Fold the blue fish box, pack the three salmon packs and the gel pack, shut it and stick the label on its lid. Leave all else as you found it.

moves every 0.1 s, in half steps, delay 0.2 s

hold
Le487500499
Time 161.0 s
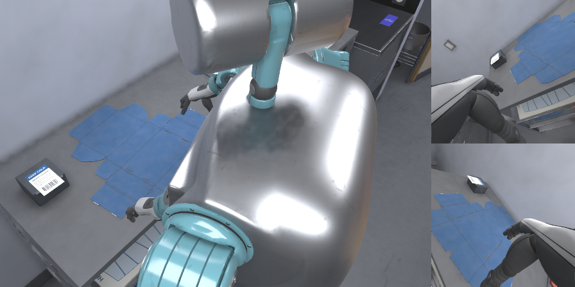C547 R489708477500600500406500534096t515488623i521606624m504606625e580641454 L460726383500600500594500466096t515512623i521394624m504394625e493677301

Le471498496
Le462498497
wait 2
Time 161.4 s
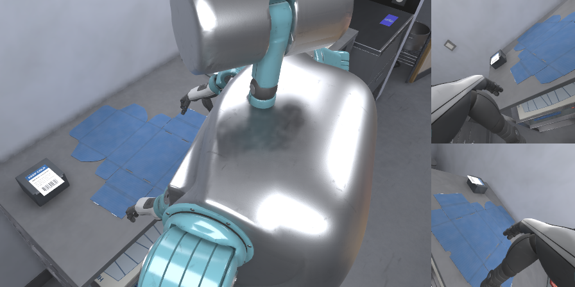C547 R489708477500600500406500534096t515488623i521606624m504606625e580641454 L460726383500600500594500465096t515512623i521394624m504394625e490677301

hold
B500499500
B500493497
B500483493
B499471489
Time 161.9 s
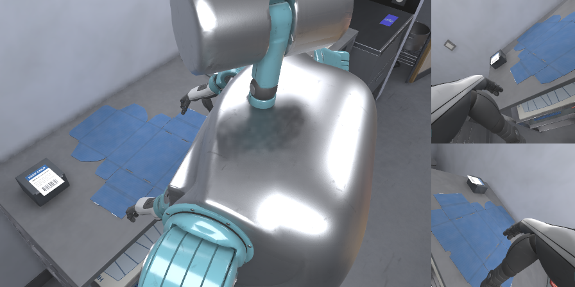C547 R489707478500600500406500534096t515488623i521606624m504606625e580641454 L460726383500600500594500465096t515512623i521394624m504394625e487677301

B499460485
B498451482
B498444479
B498440477
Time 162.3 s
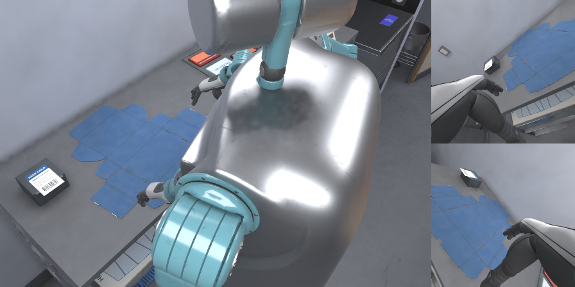C547 R500707492500600500408500538096t515488623i521606624m504606625e588641463 L466726399500600500592500462096t515512623i521394624m504394625e490677313

B498438476
B497437476
B497439477
B498443478
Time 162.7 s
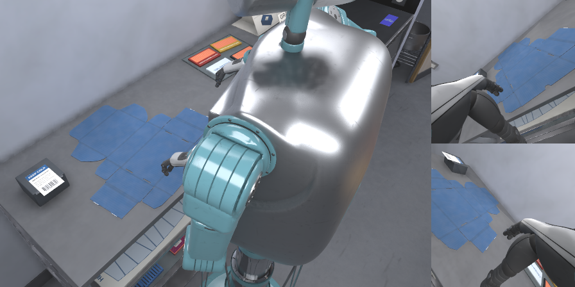C547 R521708519500600500410500545096t515488623i521606624m504606625e606641482 L481726428500600500589500455096t515512623i521394624m504394625e498677339

B498449480
B499457483
B499467487
B499478492
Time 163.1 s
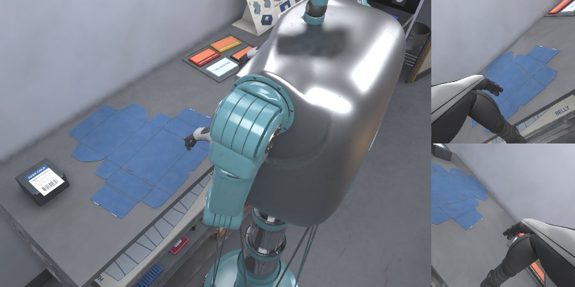C547 R540708539500600500413500550096t515488623i521606624m504606625e626641500 L495726451500600500587500450096t515512623i521394624m504394625e508677365

B500489496
hold
hold
hold
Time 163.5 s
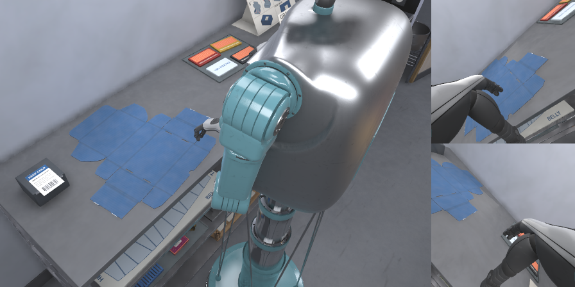C547 R550708549500600500415500552096t515488623i521606624m504606625e634641507 L502726462500600500585500448096t515512623i521394624m504394625e513677375

hold
hold
hold
hold
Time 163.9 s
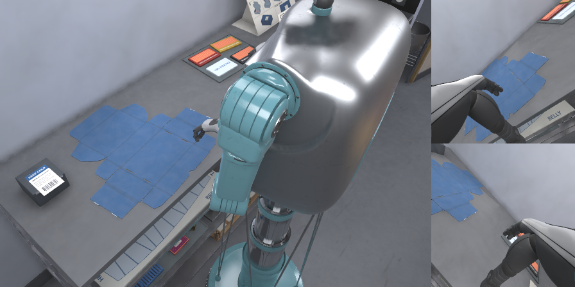C547 R549708548500600500415500552096t515488623i521606624m504606625e634641507 L501726461500600500585500448096t515512623i521394624m504394625e512677375

hold
E510496
E534485
E567470
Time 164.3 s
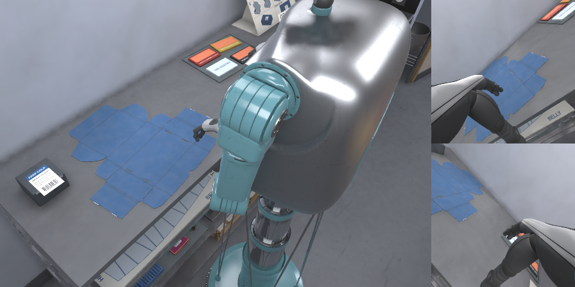C547 R549708548500600500415500552096t515488623i521606624m504606625e634641507 L502726461500600500585500448096t515512623i521394624m504394625e512677375

E598456
E619447
E625445
E615449
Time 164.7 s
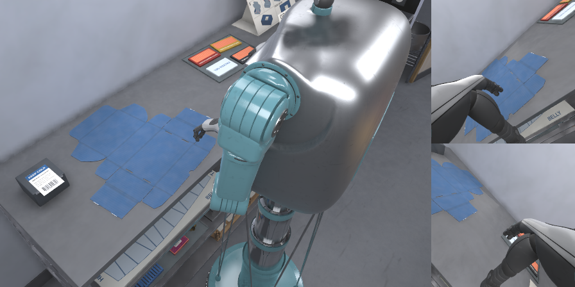C547 R549708548500600500415500552096t515488623i521606624m504606625e634641507 L502726461500600500585500448096t515512623i521394624m504394625e512677375

E590460
E554476
hold
hold
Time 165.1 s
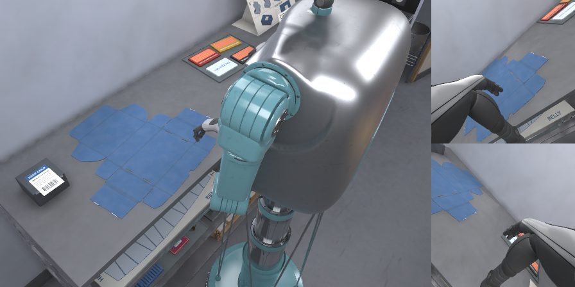C547 R549708548500600500415500552096t515488623i521606624m504606625e634641507 L502726461500600500585500448096t515512623i521394624m504394625e512677375

hold
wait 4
Li499500500m500507500
Li497500500m500533494
Li495500500m501556473
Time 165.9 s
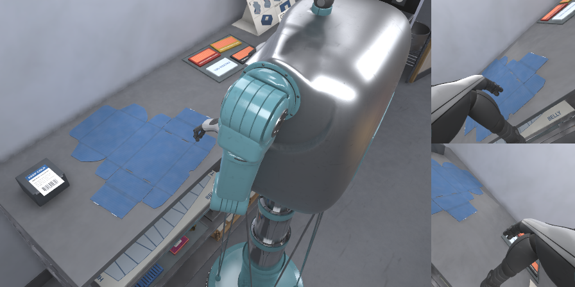C547 R549708548500600500415500552096t515488623i521606624m504606625e634641507 L502726461500600500585500448096t515512623i521394624m504394625e512677375

Li495500500m502552456
Lm503530460
Lm502509477
Lm500503491
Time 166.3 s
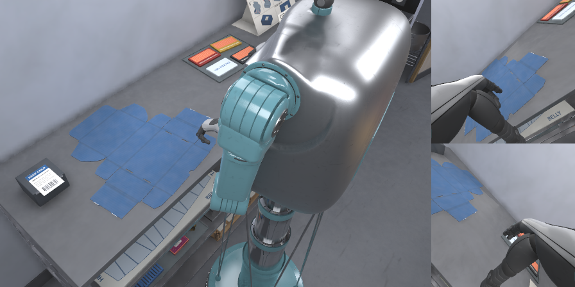C547 R549708548500600500415500552096t515488623i521606624m504606625e634641507 L502726461500600500585500448076t515512623i517395624m505447601e512677375

Lm500500494
hold
Rm500498500
Ri498500500m500481499
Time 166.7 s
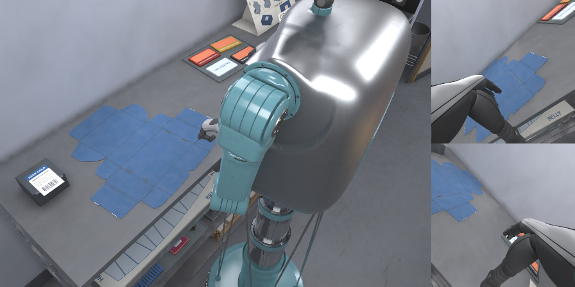C547 R549708548500600500415500552096t515488623i521606624m504606625e634641507 L502726461500600500585500448071t515512623i515395624m506457577e512677375

Ri496500500m500456485
Ri495500500m501444462
Rm502457456
Ri498500500m502480467
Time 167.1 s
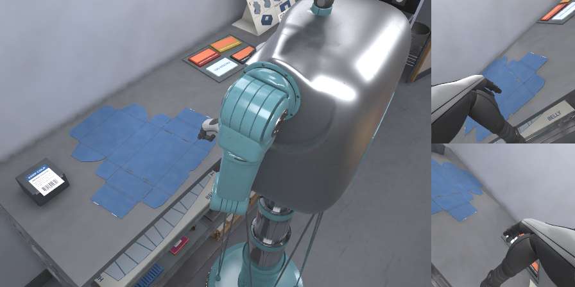C547 R549708548500600500415500552096t515488623i520606624m504595625e634641507 L502726461500600500585500448072t515512623i515395624m506456574e512677375

Rm501495486
Rm501498493
Rm500500495
hold
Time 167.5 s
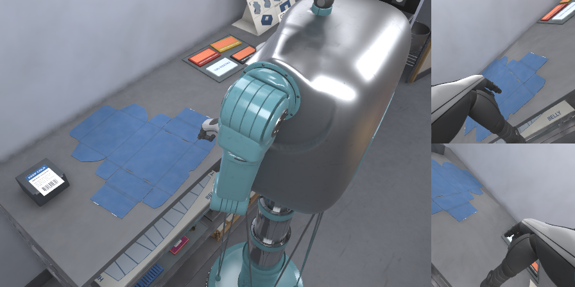C547 R549708548500600500415500552071t515488623i516605624m506543579e634641507 L502726461500600500585500448072t515512623i515395624m506456574e512677375

hold
hold
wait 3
R469508486501486502500t500502501i499498501 L470500492501514502500t500498501i500508502
R435514473499472503500t500507501i499493501 L439500483503528501500t500493502i500513502
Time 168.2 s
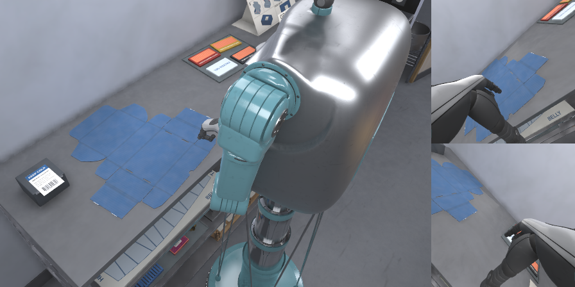C547 R549708548500600500415500552072t515488623i516605624m506543574e634641507 L502726461500600500585500448072t515512623i515395624m506456574e512677375

R414518465499462503500t500512501i500489501 L416500475504536500500t500488501i500516497
R407520460500458504500t500513501i500487500 L406500474505542501500t500488501i500512494
R406522458499458505500t500511501i500487493 L406500474504544502500t500490500i500510487
R406522458499456505500i500487485 L408500473504544502500i500511485e399456450
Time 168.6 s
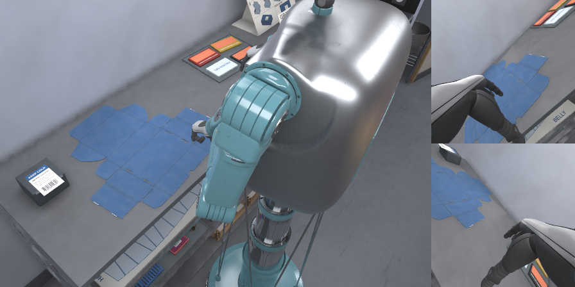C547 R540710544499600500408499540066t515491624i515600625m506543574e627643514 L493726459499600501577501437063t515509624i515405626m506456574e502676368

R404520459499456505500t500501497i501488483 L406500474504542500500t500498497i500504492
R402522460499456505500t500504493i500497492e413544507 L405500472504542500500t500495493i500504494
R404522459499458505500t500509487i500497496 L405500472504544500500t500490486
R407520460499458505500t500511484 L410500474504542500500t501489484i501502498
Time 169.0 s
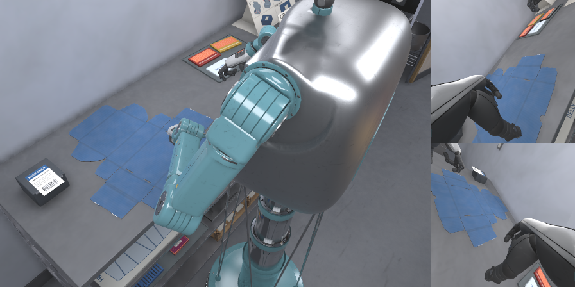C547 R517715534496600499400496505043t515504625i516580612m506543574e611649520 L471726453499600505549505413042t515496624i516422610m506456574e481667357

R420516466500464504500t500509491i500499499 L422498478504536500500t500492493i500502499
R434514471500470504500t500505502i501493497m500500498 L436500482503530501500t500495502i501507498m500500498
R443512473500474504500t500500498i500500499m500500501 L444500484503526501500t500499498i500499500m500501500
R446512476500476504500t500503497i501497498m500500499 L446500483503524501500t499499498i500502500m500500499
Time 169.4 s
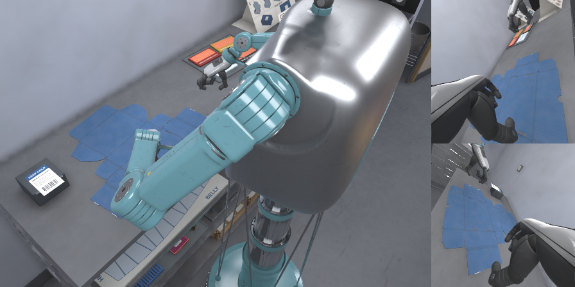C547 R497720526493600496403493475030t516515610i516577608m506543574e591657520 L452726447500600508521508403030t516485610i516423608m506456574e464653353

R448512479499476503500t500497497i500503501m500500501 L447498485503522501500t500503496i499496501m500500501e480474517
R451510480499478503500t500499498 L448498486503522501500t500501497e503506512
R450510478499478503500t500499498i499502501 L453500488502524499500t501500497e515524514
R444514475501476502500 L448500486503526501500i500499500e513524527
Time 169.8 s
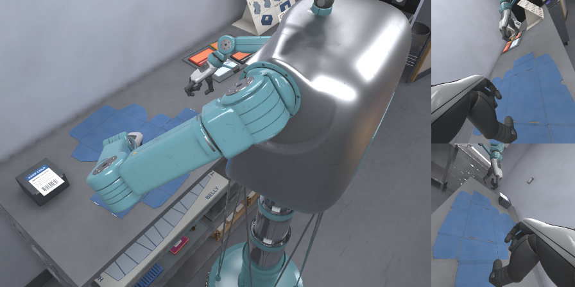C547 R487722521492600495409490459026t516518609i517575606m506543574e576659518 L440726444500600510505510401027t516483610i516425607m506456574e455643357

R435516473502472503500 L442502483503528501500
R454510481499480503500 L458500488503522501500
R482502492500492500500
R500500500
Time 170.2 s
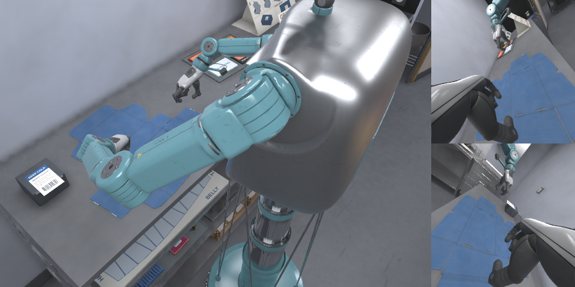C547 R473725515491599493420488441028t516517607i516577608m506543574e558658514 L427726441502599511485512402028t516483607i516423607m506456574e458647363

hold
hold
hold
L497502499
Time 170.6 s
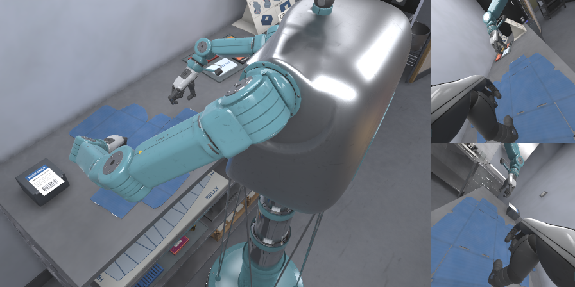C547 R471725514491599492422488438028t516517607i516577608m506543574e554657512 L426725440503599512480512403028t516483607i516423607m506456574e458647365

R498500501 L497502499
hold
hold
hold
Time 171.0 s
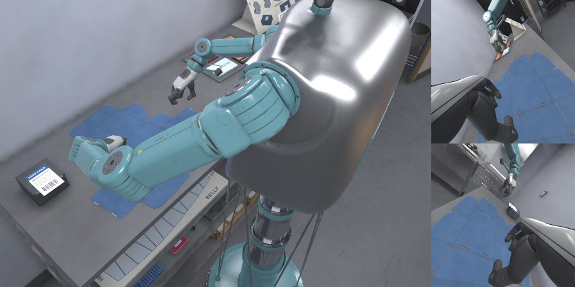C547 R471726514491599493422488438028t516517607i516577608m506543574e554657512 L425726440502599512480512403028t516483607i516423607m506456574e458647365

hold
L500498500
Re505506504 Le497502495
hold
Re509514507 Le494508490
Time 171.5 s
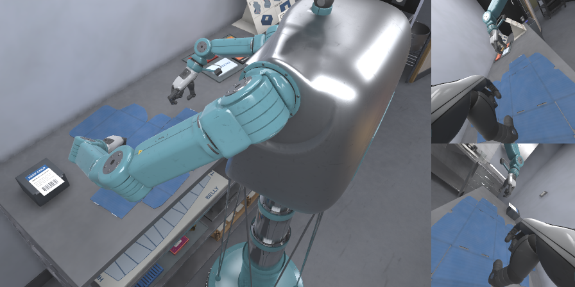C547 R470725514491599492422488438028t516517607i516577608m506543574e554657512 L425726440502599512480512403028t516483607i516423607m506456574e458647365

R500498500e509516507 Le493508488
Re510520508 Le494510485
Re511518510 Le492510486
Re511522510 Le491512484
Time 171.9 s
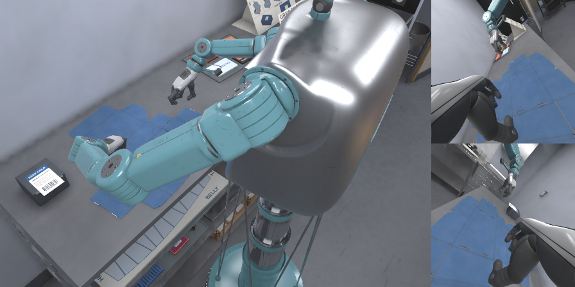C547 R471726514491599493422488438028t516517607i516577608m506543574e556660514 L425726440502599512480512403028t516483607i516423607m506456574e457649363

Re509522511 Le491514484
R500498500e510524513 Le491514484
Re510526513 Le490516483
Re510530513 L500498500e490518483
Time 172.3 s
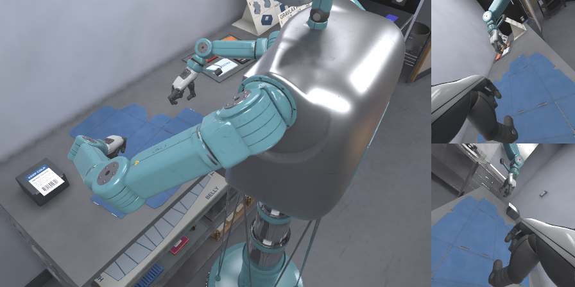C547 R471726514491599493422488438028t516517607i516577608m506543574e558664516 L425726440502599512480512403028t516483607i516423607m506456574e455651360

Re508530514 Le490518483
Re508530514 Le488518484
Re506532515 Le488520484
Re506534515 Le488522484
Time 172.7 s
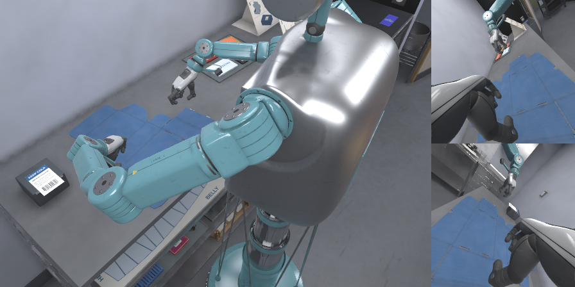C547 R470725514491599493422488438028t516517607i516577608m506543574e560671519 L425725440502599512480512403028t516483607i516423607m506456574e453655356

Re505532516 Le489522485
Re504532514 L500498500e490522487
Re503532512 Le490522487
Re502530515 Le490522487
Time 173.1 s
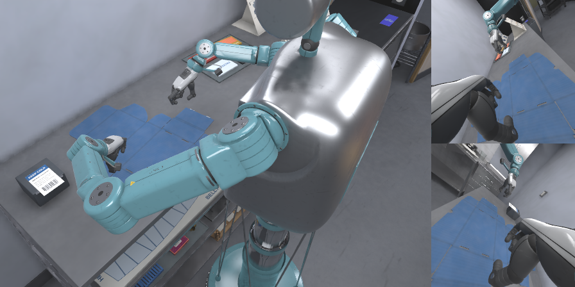C547 R471725514491599493422488438028t516517607i516577608m506543574e561678522 L425725440502599512481512403028t516483607i516423607m506456574e450659353

Re502530515 Le491522489
Re501530513 Le491522489
Re498530513 Le492522491
Re498530513 Le492522491
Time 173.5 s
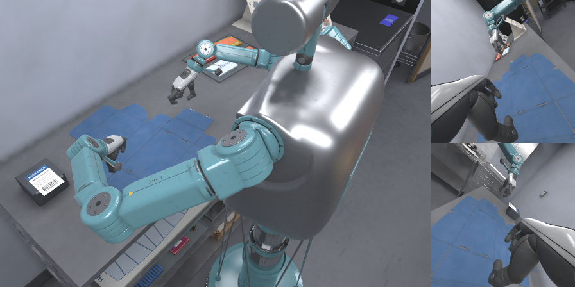C547 R471725514491599493422488438028t516517607i516577608m506543574e562684525 L425725440502599512480512403028t516483607i516423607m506456574e448664350

Re498530513 Le490524492
Re496530514 Le491524493
Re496530514 Le491524493
Re494530513 Le491524493
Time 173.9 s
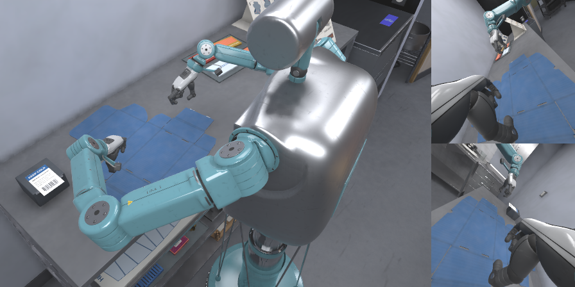C547 R470725514491599493422488438028t516517607i516577608m506543574e561691528 L425725440502599512480512403028t516483607i516423607m506456574e447669348

Re494530513 Le491526493
Re494530513 Le491526493
Re494530513 Le491526496
Re492530514 Le491526496
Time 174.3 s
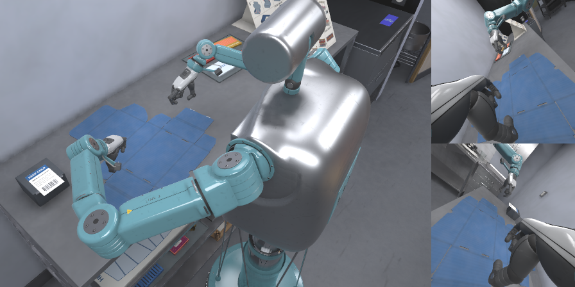C547 R471725514491599493422488438028t516517607i516577608m506543574e560697531 L425725440502599512481512403028t516483607i516423607m506456574e445674346

Re491530512 Le491526496
Re491528512 L500502500e492524498
Re493522511 L500502500e492522498
R500502500e493520509 Le495518499
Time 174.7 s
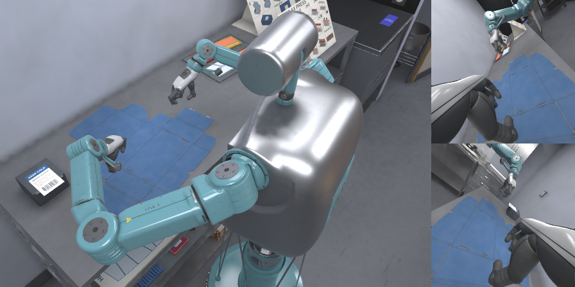C547 R471725514491599493422488438028t516517607i516577608m506543574e559704534 L425725440502599512481512403028t516483607i516423607m506456574e443680345

Re494518506 Le495516499
Re494516506 Le496514500
Re494512506 Le496514500
Re496510505 L500502500e496512500
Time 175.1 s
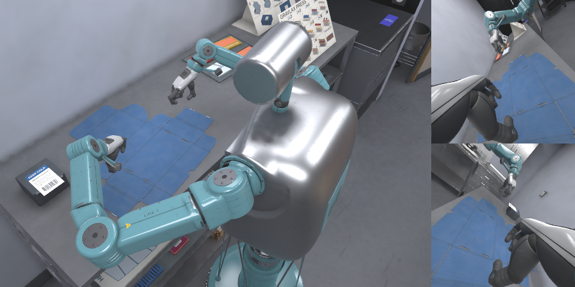C547 R470725514491599493422488438028t516517607i516577608m506543574e557708536 L425725440502599512480512403028t516483607i516423607m506456574e442684345

R500502500 Le497508499
L500502500
hold
Re499504503 Le498504501
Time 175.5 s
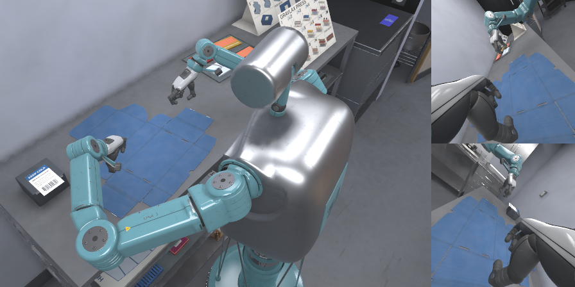C547 R471725514491599493422488438028t516517607i516577608m506543574e556711537 L425725440502599512480512403028t516483607i516423607m506456574e441686345

hold
hold
hold
hold
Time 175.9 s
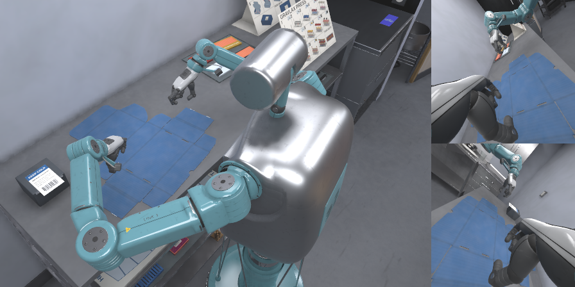C547 R471726514491599493422488438028t516517607i516577608m506543574e556711537 L425726440503599512480512403028t516483607i516423607m506456574e441687345

R482526513 L480526509
R463550528 L459550522
R450568537 L446566530
R444572540 L439572531
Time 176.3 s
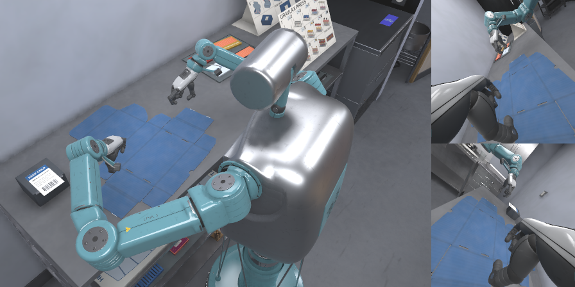C547 R469727515491599493422488438028t516517607i516577608m506543574e555712537 L424727440502599512481512403028t516483607i516423607m506456574e440688346

R445574541501500502500 L438576529
R445574541 L438574529
R446572539501500502500 L441570530
R455566534 L451566527
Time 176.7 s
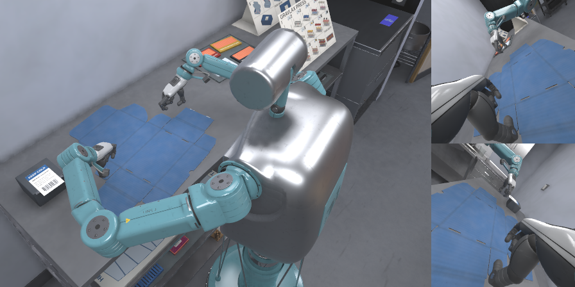C547 R458742523491599492422488438028t516517607i516577608m506543574e547714532 L411742447503599512480512403028t516483607i516423607m506456574e439695358

R473558521 L470558515
R489548509 L487548505
R497536502 L496536500
R500526500 L498526501
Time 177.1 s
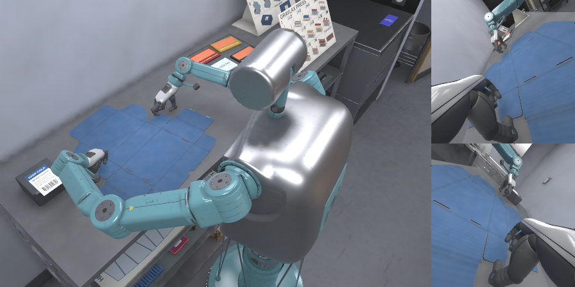C547 R449757530491599492423488438028t516517607i516577608m506543574e536713527 L401757452503599512480512403028t516483607i516423607m506456574e440701373

R500514500 L500514500
hold
L500510500
hold
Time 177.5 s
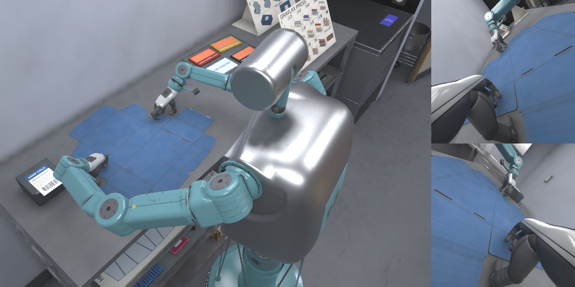C547 R449761530490599493423488438028t516517607i516577608m506543574e535714525 L400761452502599512481512403028t516483606i516423607m506456574e441703375

R499510498 L501510502
R496506493 L507506508t500501501
R492504486 L511502515e499496503
R490502483 L512502516e498494504
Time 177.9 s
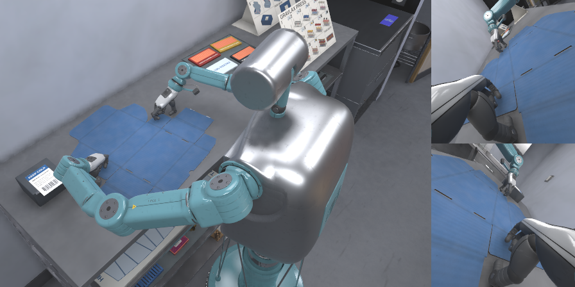C547 R448761530490599493422488438028t516517607i516577608m506543574e535714525 L400761452502599512481512403028t516482606i516423607m506456574e441703375

R492500482t501500500 L509502516t500501500
R495494487 L508494509502502499500
R494486490 L508486509
R494478490 L506478510
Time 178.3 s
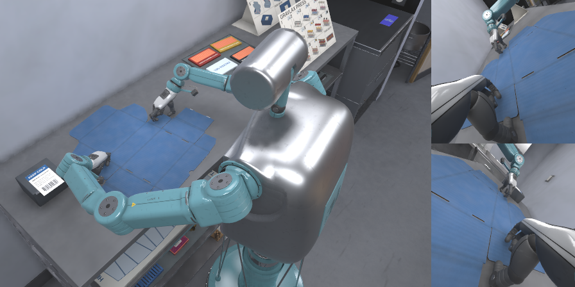C547 R447761528491599493422488438030t515515607i516577608m506543574e534714525 L402761455502599511480511403030t515485607i516423607m506456574e440702375

R496472489t502502498 L509472511t502497499
R492468486t503503498 L511468515t502496498
R489464481t503504498 L513466518t503496498
R485462474t503504498 L517464525t503495498
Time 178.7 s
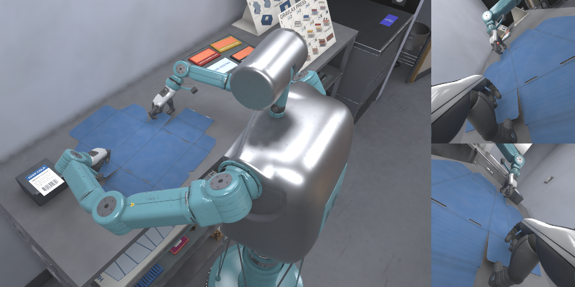C547 R447757527491599493422488438031t515515608i516577608m506543574e535714525 L402757455502599512480512403032t514486608i516423607m506456574e440701375

R482466469t502504498 L520466530t503495498
R478470462497506502500t502504498 L522468538503494498500t503495498
R474474460495512503500 L525476543505488497500t503496498
R473484458494514506500 L526484545506486499500
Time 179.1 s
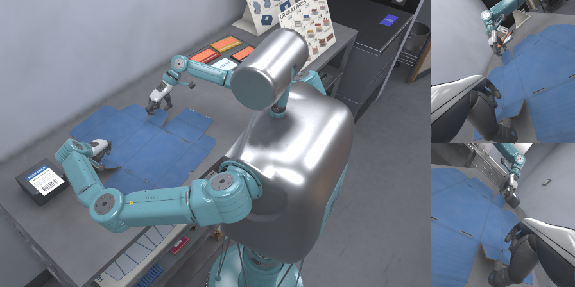C547 R444748524490599493422488438028t516517607i516577608m506543574e533711526 L404748459502599512480512403029t516483607i516423607m506456574e439697374

R470490457493514509500 L525492546508486498500
R471496459492514510500t501499500 L525498546512486497500t501502500
R471502459491516512500t500497500 L524502544515486498500t500503501e503508498
R473510462492516514500t500497501 L521510539516484500500
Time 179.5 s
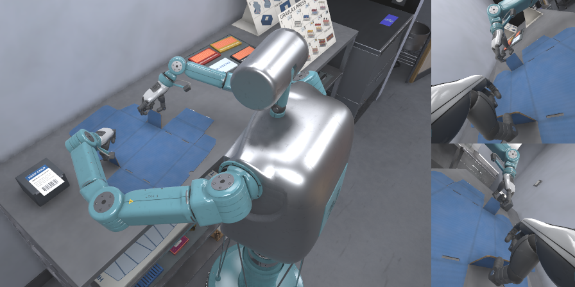C547 R439743516486599491418483446025t517520605i516577608m506543574e533713524 L409743467501599516489516402024t518479605i516423607m506456574e438696375

R477518469491518517500t499496501 L518518534518482499500t499504501
R482528478490520518500t499496501 L514528524521480500500t498503501
R488528484491518517500 L511530519522480501500t498503501
R492528486493516516500t499498500 L508530514517484502500
